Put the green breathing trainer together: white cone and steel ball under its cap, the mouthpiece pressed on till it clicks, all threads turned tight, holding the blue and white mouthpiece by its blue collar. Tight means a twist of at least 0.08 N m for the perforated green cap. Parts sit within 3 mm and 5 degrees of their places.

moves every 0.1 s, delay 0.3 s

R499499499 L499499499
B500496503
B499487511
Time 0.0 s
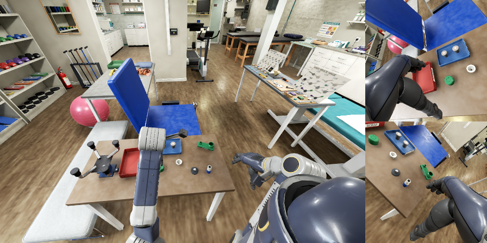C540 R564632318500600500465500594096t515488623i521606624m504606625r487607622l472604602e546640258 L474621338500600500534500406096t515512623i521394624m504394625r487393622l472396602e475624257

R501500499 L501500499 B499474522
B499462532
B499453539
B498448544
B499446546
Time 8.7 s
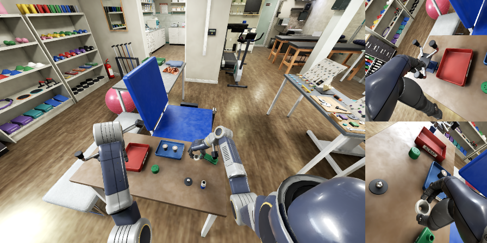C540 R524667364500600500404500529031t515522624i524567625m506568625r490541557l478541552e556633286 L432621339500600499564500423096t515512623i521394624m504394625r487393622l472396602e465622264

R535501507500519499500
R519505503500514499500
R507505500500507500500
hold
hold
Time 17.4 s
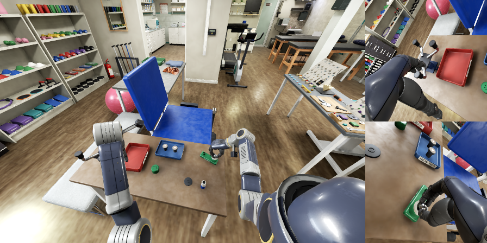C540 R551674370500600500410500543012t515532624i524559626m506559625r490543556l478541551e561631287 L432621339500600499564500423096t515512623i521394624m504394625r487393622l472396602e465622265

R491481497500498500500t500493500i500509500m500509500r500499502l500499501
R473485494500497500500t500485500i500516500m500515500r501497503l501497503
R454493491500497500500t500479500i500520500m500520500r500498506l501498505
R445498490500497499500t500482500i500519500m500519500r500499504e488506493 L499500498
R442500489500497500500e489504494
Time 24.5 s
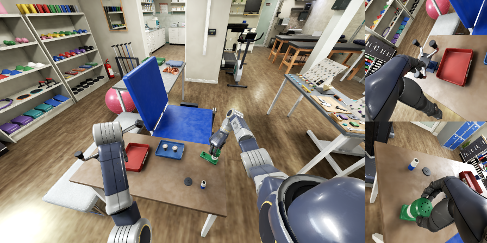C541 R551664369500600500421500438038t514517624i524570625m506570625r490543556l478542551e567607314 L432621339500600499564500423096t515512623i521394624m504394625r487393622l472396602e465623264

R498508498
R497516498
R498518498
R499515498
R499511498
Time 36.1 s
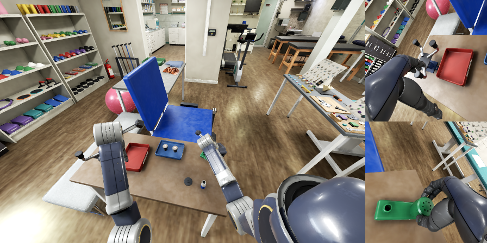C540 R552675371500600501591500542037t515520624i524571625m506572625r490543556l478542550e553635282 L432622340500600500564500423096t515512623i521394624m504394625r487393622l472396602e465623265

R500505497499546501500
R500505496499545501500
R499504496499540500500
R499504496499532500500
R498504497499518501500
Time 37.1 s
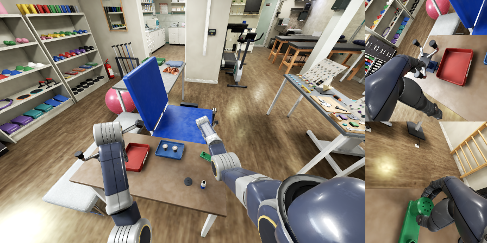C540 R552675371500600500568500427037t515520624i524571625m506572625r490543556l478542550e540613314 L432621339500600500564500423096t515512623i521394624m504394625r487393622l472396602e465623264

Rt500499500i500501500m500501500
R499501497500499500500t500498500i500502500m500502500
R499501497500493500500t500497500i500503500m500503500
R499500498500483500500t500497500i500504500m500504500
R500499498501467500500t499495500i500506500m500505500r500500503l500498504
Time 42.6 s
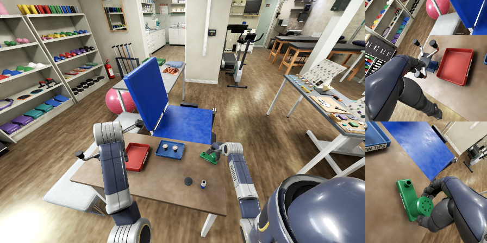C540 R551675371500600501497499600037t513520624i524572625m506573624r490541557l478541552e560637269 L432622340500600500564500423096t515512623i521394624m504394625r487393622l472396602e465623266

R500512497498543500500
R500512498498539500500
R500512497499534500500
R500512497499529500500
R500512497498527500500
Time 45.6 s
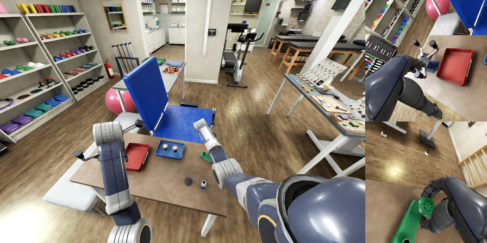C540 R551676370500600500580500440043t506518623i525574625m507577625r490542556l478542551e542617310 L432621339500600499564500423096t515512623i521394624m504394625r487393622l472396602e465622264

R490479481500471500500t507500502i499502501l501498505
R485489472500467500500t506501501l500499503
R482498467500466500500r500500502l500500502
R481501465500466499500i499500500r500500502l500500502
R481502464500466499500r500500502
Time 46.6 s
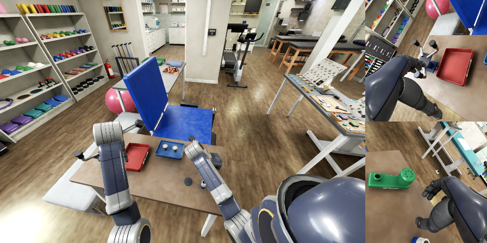C540 R538667346500600500592500538047t514515624i523578625m507577625r490541565l479539558e549638272 L432621339500600499564500423096t515512623i521394624m504394625r487393622l472396602e465622264

R486506473500470500500
R492508483500478500500
R496509492500486500500
R499505498500493500500
R500502499
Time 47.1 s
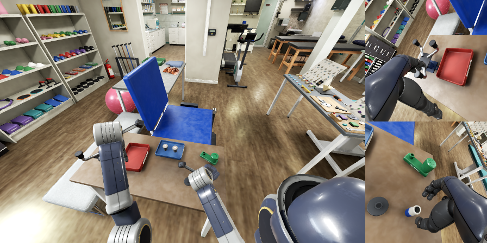C540 R529669330500600500554500584047t515515624i523578625m507577625r490541566l479539560e546637239 L432621340500600499564500423096t515512623i521394624m504394625r487393622l472396602e465622265

hold
R500500499501500500500
hold
hold
hold
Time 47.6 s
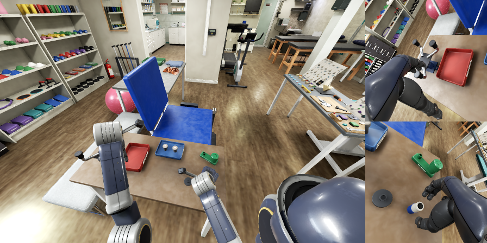C540 R529671329500600500546500589047t515515624i523578625m507577625r490541566l479539560e545636232 L432621340500600499564500423096t515512623i521394624m504394625r487393622l472396602e465622265

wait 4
R501502501
R502505503
R502509503
R501514501
R500518500500500500500
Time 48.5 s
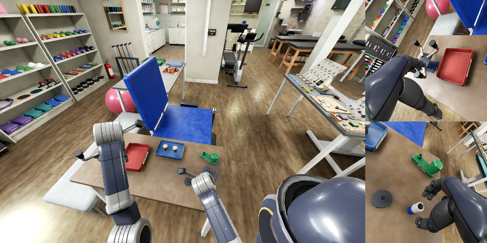C540 R529672329500600500546500589047t515515624i523578625m507577625r490541566l479539560e545635232 L432621340500600499564500423096t515512623i521394624m504394625r487393622l472396602e465622265

R500519499
R500518499
R500516499e496499498
R500511499
R500506499
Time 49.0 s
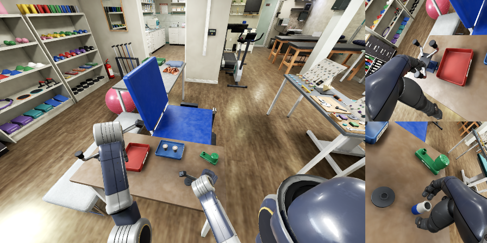C540 R529681330500600500546500589047t515515624i523578625m507577625r490541566l479539560e545635232 L432621340500600499564500423096t515512623i521394624m504394625r487393622l472396602e465622265

R500503499
hold
hold
hold
Rt500508500i500492500m499492500
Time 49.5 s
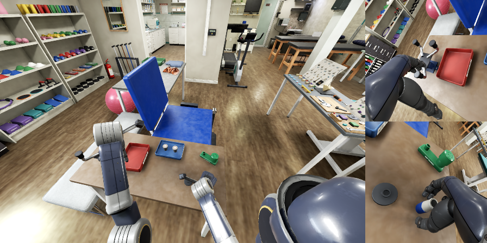C540 R529686330500600500546500589047t515515624i523578625m507577625r490541566l479539560e544635231 L432622340500600499564500423096t515512623i521394624m504394625r487393622l472396602e465623265

Rt500512500i500488500m499489500
Rt500512500i500488500m500489500
Rt500510500i500489500m500489500
Rt500508500i500494500m500496500
Rt500498500i500499499m500496500
Rt501509497i499494498m500497498r500500499l500500499
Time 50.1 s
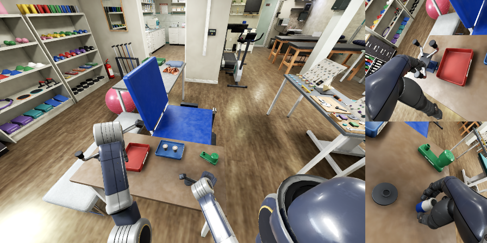C540 R529686330500600500546500589023t515527624i524565626m506566625r490541566l479539560e544635231 L432622340500600499564500423096t515512623i521394624m504394625r487393622l472396602e465623265

Rt502520493i498489496m500492496r500500497l501500497
Rt503529489i498486495m499489495
Rt503527490r500500497l501501497
Ri498485495m499488495r500500497
Rl500500498
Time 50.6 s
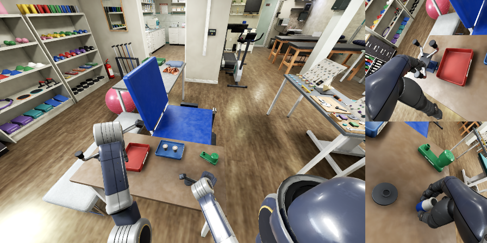C540 R529686330500600500546500589017t515530624i524562625m506562624r490541564l479539558e544635231 L432622340500600499564500423096t515512623i521394624m504394625r487393622l472396602e465623265

Rr500500497l500500498
hold
Rt503525490i497486495m500489495r500501497l500501498
R500494499
R500484499500499500500t502524491i497487495m500490495l500501498
R500471503500497500500m500490496r499501498
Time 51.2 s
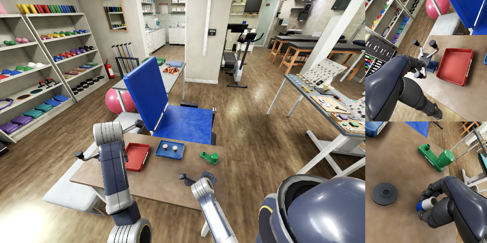C540 R529686330500600500546500589016t515530624i525561625m505561624r490541559l479540554e544635231 L432622340500600499564500423096t515512623i521394624m504394625r487393622l472396602e465623265

R501459509500495500500
R503460522500492500500
R505471539500490500500t503523492r500501499l500501500
R507484550500489500500
R508493555500488500500r500501500
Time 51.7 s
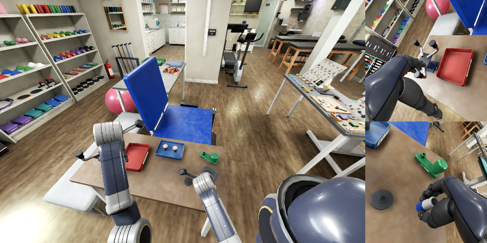C540 R530674332500600500542500591016t515531624i524562625m506561625r490542556l478541551e544636234 L432622340500600499564500423096t515512623i521394624m504394625r487393622l472396602e465623265

R508498556500488500500
R509499556500489500500
R508502553501489500500
R507508548501490501500
R505514535501492501500
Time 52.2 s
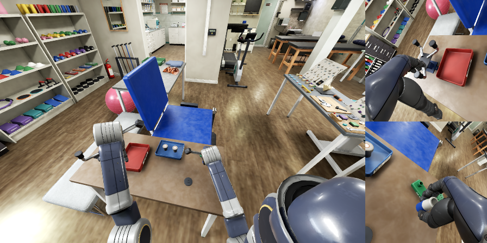C540 R533666359500600499522501598016t515530624i524562625m506561625r490543556l478542551e549639262 L432622339500600499564500423096t515512623i521394624m504394625r487393622l472396602e465623264

R503518517501495500500
R501515504501497500500
R499507499
hold
hold
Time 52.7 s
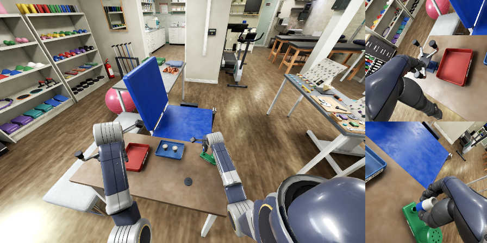C541 R536671381500600499505501600016t515530624i524562625m506561625r490543556l478542551e553635280 L432622339500600499564500423096t515512623i521394624m504394625r487393622l472396602e465623264

hold
R500507498
R499514498
R499514498
R499510498
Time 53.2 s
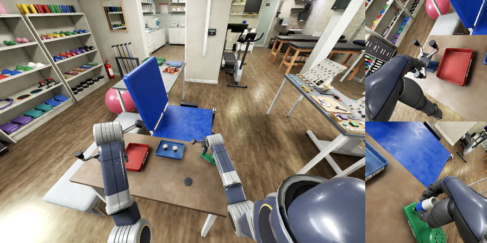C540 R536673381500600500504500600016t515530624i524562625m506561625r490543556l478542551e553636280 L432622339500600499564500423096t515512623i521394624m504394625r487393622l472396602e465623264

R500508498
R500508498
R500510499
R500510499
R500510498
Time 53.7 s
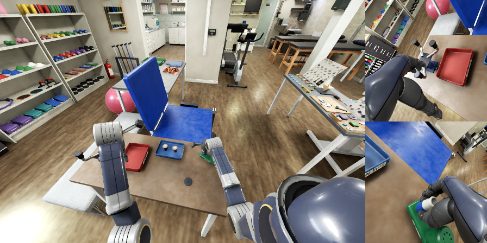C540 R536679381500600500504500600016t515530624i524561625m506561625r490543556l478542551e552636279 L432621339500600500564500423096t515512623i521394624m504394625r487393622l472396602e465623265

R500512498
Rt503525491
hold
hold
R500503498t502520493i498490497m500493497
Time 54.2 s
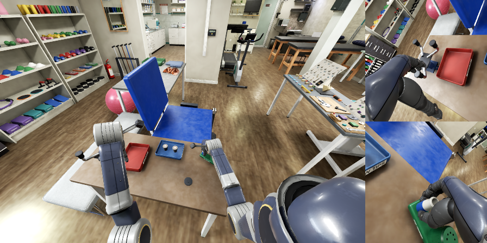C540 R536682382500600501504499600016t515530624i524561625m506561624r490543556l478542551e552636279 L432622340500600500564500423096t515512623i521394624m504394625r487393622l472396602e465623265

R500500498t501507498i499497499m500497499
R500500498t500499500i500501500m500501500
Rt500498500i500502500m500502500
Rt500497500i500503500m500503500
R500498498t500496500i500504500m500504500e504499501
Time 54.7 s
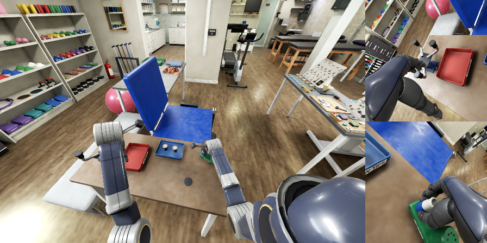C540 R536682381500600500504500600018t515529624i524561625m506561624r490543556l478542551e552636279 L432622340500600499564500423096t515512623i521394624m504394625r487393622l472396602e465622265

R500489498t500490500i500513500m500513500r500498503l501498502
R500477499i500511500m500512501r500497504l500499503
R499463499m500508501r500500505l500498505
R499452497t500498500r500500504l500499504
R502449488r500500502
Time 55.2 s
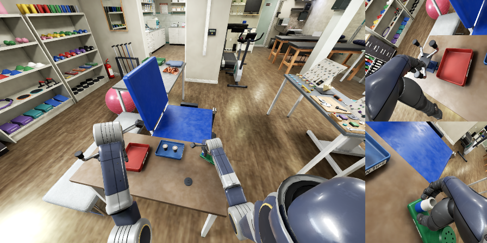C540 R536679381500600500504500600036t515520624i524572625m506571624r490542558l478541552e553636278 L432621339500600499564500423096t515512623i521394624m504394625r487393622l472396602e465623264

R506452477r500500502l501500502
R509464463r500500502
R512476452r500500502l501500502
R513484449r500500502
R512488453
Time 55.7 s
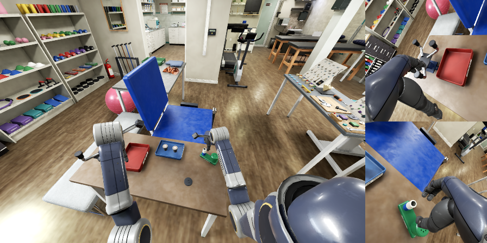C540 R538654374500600501504499600044t515517624i524576625m506576625r490541563l478539558e554636279 L432622339500600499564500423096t515512623i521394624m504394625r487393622l472396602e465623264

R509492464r500499501
R506495476r500499501
R503498488
hold
hold
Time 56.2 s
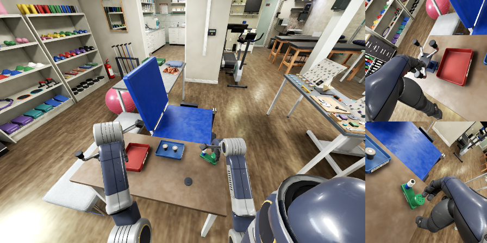C540 R544647352500600501504499600044t515517624i524576625m506576625r490541566l479539559e549639262 L432621340500600499564500423096t515512623i521394624m504394625r487393622l472396602e465623265

hold
hold
hold
hold
hold
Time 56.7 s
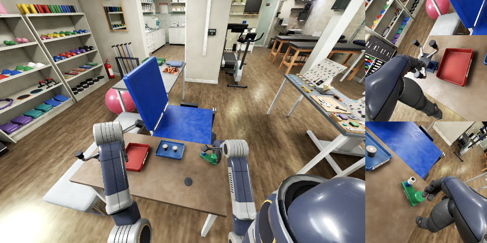C540 R544647350500600500504500600044t515517624i524576625m506576625r490540566l479539559e549639260 L432621339500600499564500423096t515512623i521394624m504394625r487393622l472396602e465622264

hold
hold
R500499498
hold
hold
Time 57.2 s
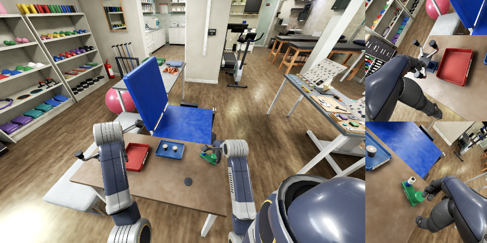C540 R544647350500600500504500600044t515517624i524576625m506576625r490540566l479539559e549639260 L432622339500600499564500423096t515512623i521394624m504394625r487393622l472396602e465623265

done
